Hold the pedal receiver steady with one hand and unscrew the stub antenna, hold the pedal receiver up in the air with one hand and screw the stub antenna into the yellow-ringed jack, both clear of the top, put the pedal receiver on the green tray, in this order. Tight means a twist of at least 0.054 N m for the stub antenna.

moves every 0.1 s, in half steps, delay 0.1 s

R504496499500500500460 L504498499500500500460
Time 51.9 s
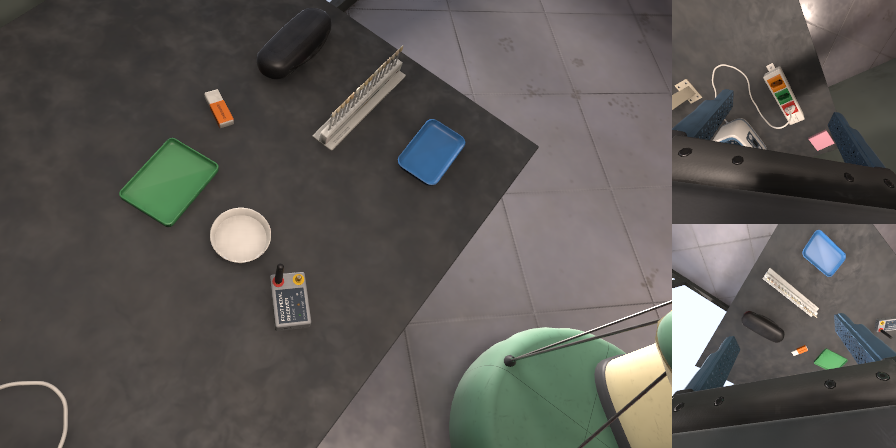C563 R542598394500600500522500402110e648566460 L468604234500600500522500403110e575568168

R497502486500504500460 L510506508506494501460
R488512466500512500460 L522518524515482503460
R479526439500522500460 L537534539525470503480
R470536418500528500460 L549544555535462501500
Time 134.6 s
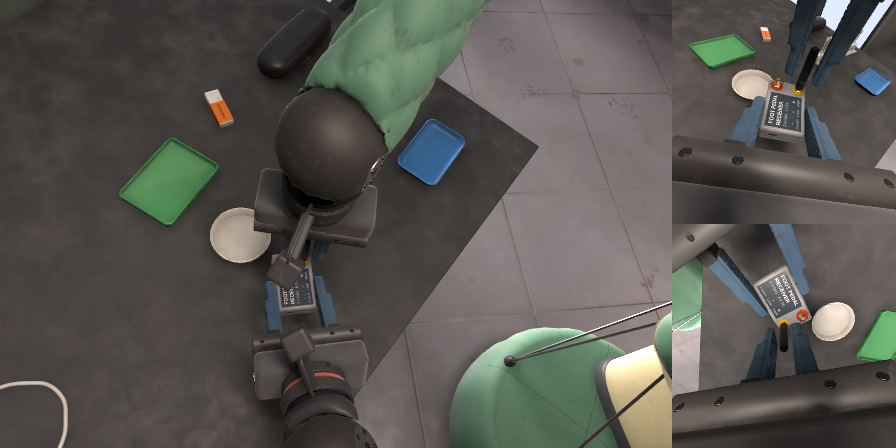C563 R512646311500600500400500508017e583531398 L510654304486541590599500515044e577615144

R502498500500408502500
R503496497500396500500e459584548
R503496497502392500500e457592548
R502498502502390500500
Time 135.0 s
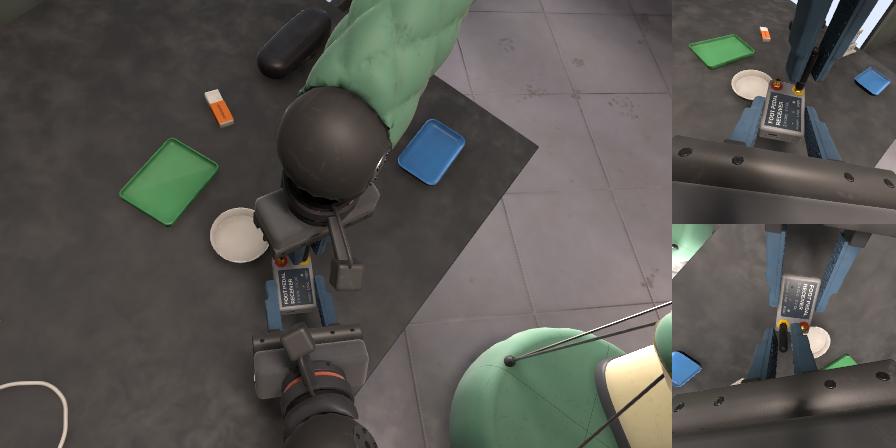C563 R512646311499600500418499443017e579543408 L510653304486541590599500515044e577615144

R502498500500390500500
R503496497500392500500e474546514
R503496497500390500500
R503496497502394500500
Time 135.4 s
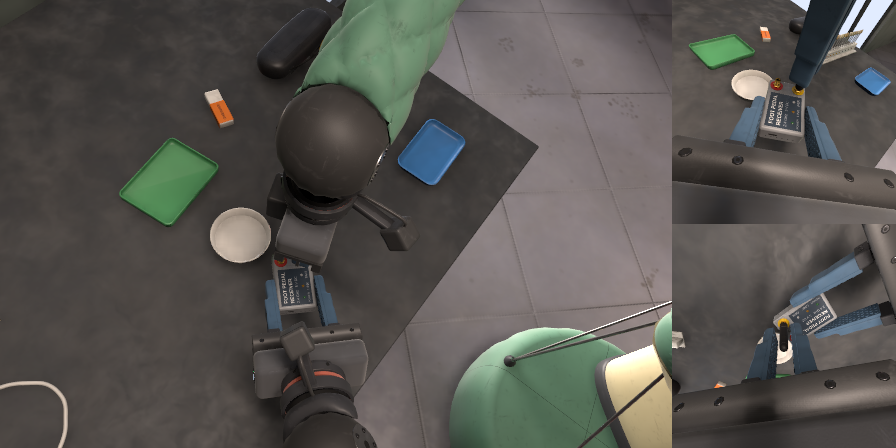C563 R512646311499600500482500402017e575555416 L510653304486541590599500515044e577615144

R502498500502394500500e483522498
R502498500500392500500
R502496498500392500500
R502496498500392502500
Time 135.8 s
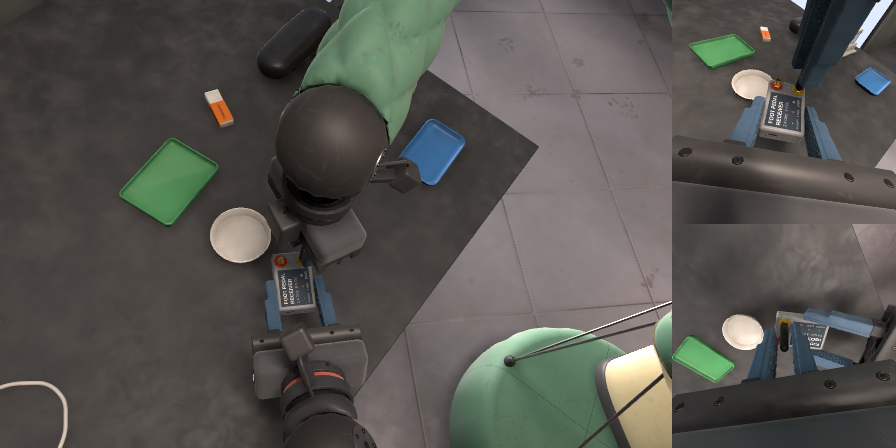C563 R512646311500600500555500417017e574560418 L509654304486541590599500515044e577615144

R504498499502388502500e480536504
R504496499500390500500
R502498500500390500500
R502496498500390500500e482530500
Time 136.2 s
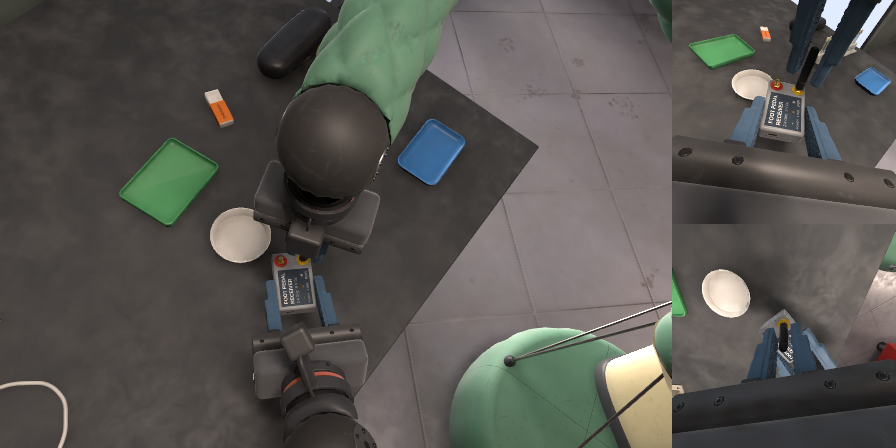C563 R512646311500600500598500482017e572566421 L509654304486541590599500515044e577615144

R503496497502392502500
R502498500502388502500e484528499
R502498500502390500500
R502498500500388500500e484532499
